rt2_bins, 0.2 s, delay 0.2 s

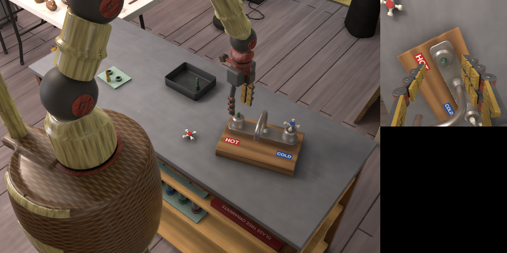R 578 -163 162, 1 0 -100, 98 -20 1, 64. Base. Camera -399 -636 1178, 57 40 -72, 54 -84 -4

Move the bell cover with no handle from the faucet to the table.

0 128 128 106 128 128 128 131 128 128 128
